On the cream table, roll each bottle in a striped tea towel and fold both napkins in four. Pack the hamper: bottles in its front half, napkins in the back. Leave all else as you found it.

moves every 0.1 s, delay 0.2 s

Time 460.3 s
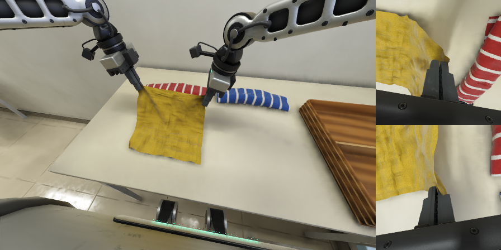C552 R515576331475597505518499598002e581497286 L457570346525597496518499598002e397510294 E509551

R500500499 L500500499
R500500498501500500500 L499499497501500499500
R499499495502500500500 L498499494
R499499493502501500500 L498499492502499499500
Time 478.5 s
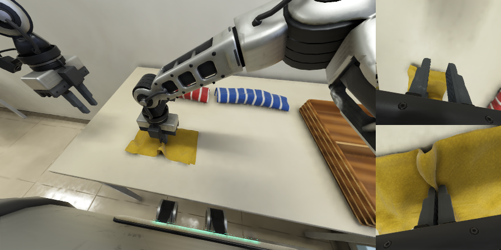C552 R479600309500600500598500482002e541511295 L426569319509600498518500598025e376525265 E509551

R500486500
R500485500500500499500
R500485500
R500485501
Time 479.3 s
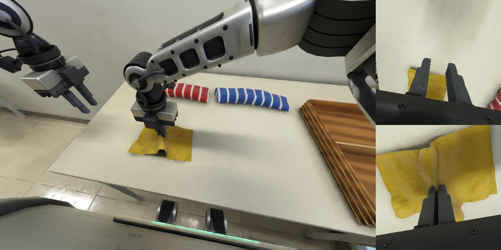C552 R479588309501600500598499482002e544505293 L426569319509600498518500598025e376526265 E509551

R500489500
R500493500
R500496500
R500498500
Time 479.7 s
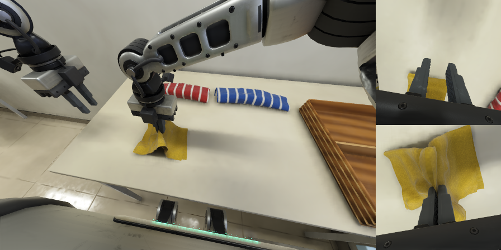C552 R479583309501600500598499482002e545503293 L426569319509600498518500598025e376526265 E509551

R500499500
hold
hold
R500496500
R500491500
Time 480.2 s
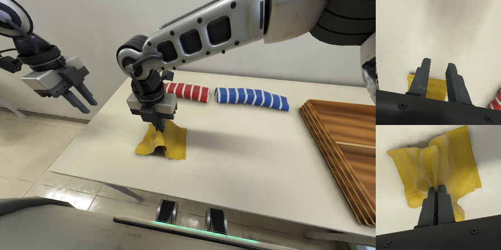C552 R479583309501600500598499482002e545503293 L426569319509600498518500598025e376526265 E509551

R501484500
R501479500
R503473500
R507471500
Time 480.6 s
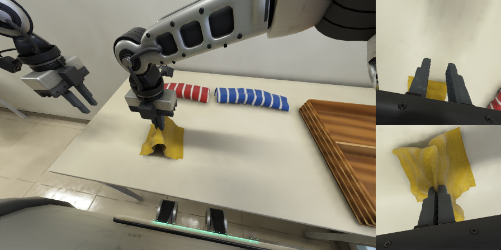C552 R480577309501600500598499482002e546500292 L426569319509600498518500598025e376526265 E509551

R516476498
R524484497
R529492497
R532497496
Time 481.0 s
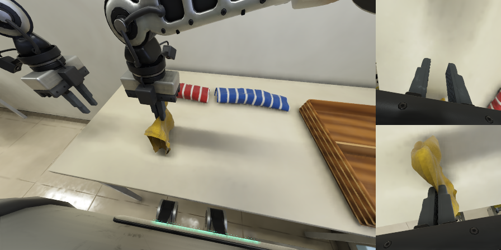C552 R485566308500600500598500482002e554494289 L426569319509600498518500598025e376526265 E509551

R533500496
R533500497
R533500496
R533500496
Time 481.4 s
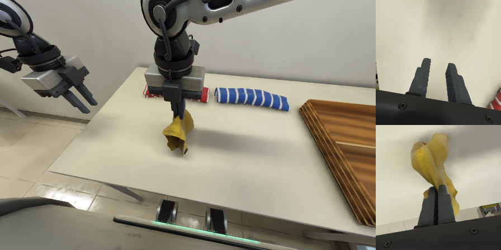C552 R499565307500600500598500482002e567492287 L426569319509600498518500598025e376526265 E509551

R533500496
R533500496
R532500496
R533500497
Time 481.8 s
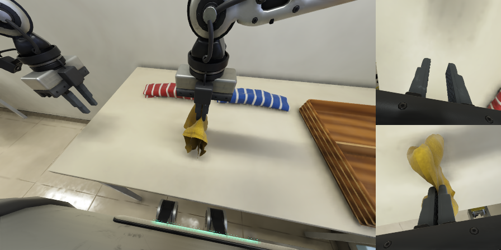C552 R513565305500600500598500482002e581492283 L426569319509600498518500598025e376526265 E509551

R533500497
R532499496
R532499496e526501481
R533500497
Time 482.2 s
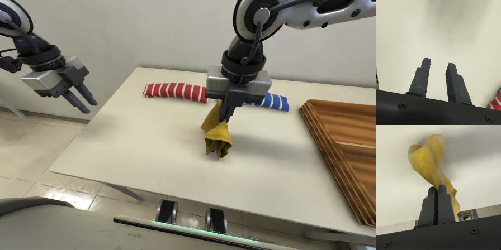C552 R528565303500600500598500482002e594493276 L426569319509600498518500598025e376526265 E509551

R533500496
R533500496
R532500496
R533500496
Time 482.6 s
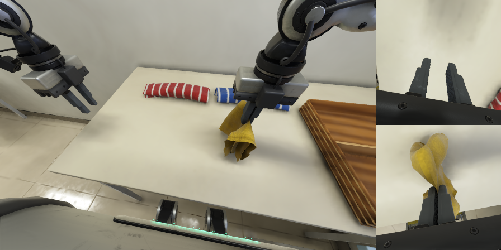C552 R542565301500600500598500482002e606495267 L426569319509600498518500598025e376525265 E509551

R533500496
R532501495
R532502495e518510476
R532503495e517510475
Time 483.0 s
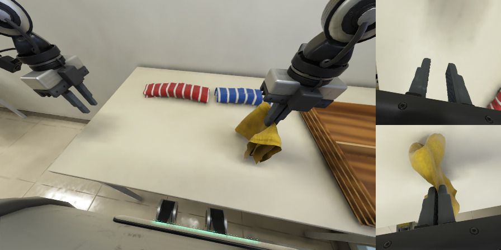C552 R557565299500600500598500482002e616501257 L426569319509600498518500598025e376525265 E509551

R532503495
R532503494
R532504494
R532504494
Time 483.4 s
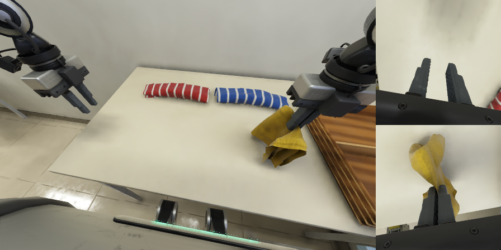C552 R571566297500600500598500482002e623507246 L426569319509600498518500598025e376526265 E509551

R533503494
R532503494
R528503495
R523502496
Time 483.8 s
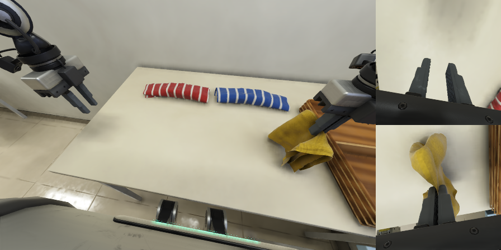C552 R585568294500600500598500482002e628515235 L426569319509600498518500598025e376526265 E509551

R517502498
R511501499
R506501499
hold
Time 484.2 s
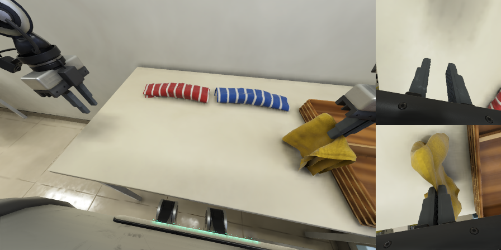C552 R595569293500600500598500482002e629519230 L426569319509600498518500598025e376526265 E509551

hold
hold
hold
E499501
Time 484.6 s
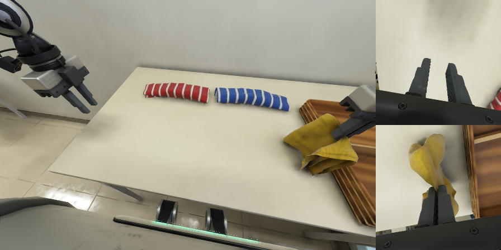C552 R596569293501600500598499482002e630519229 L426569319509600498518500598025e376525265 E509551

E483501
E455500
E424500
E406500
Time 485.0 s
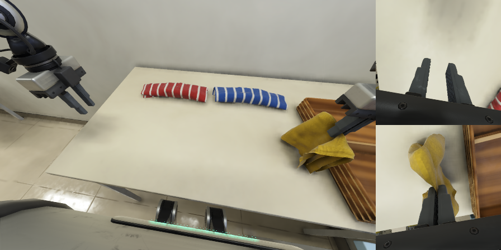C552 R591569299501600500599499488002e629519238 L421569314509600499512500599025e374525257 E505552

E408500
E432500
L500500500500500501500
hold
